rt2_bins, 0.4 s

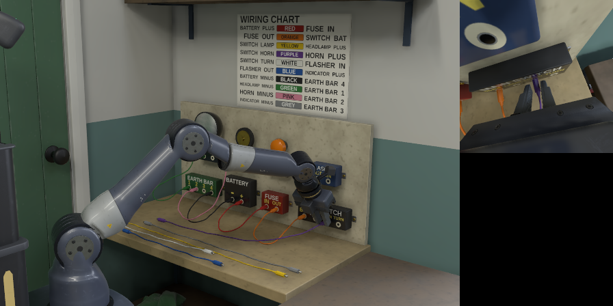R 718 -290 849, 55 -1 -84, -1 -100 0, 20. Base. Camera -749 -1180 1432, 74 63 -22, 65 -76 0

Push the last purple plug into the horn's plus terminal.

0 123 128 131 128 128 128 203 128 128 128
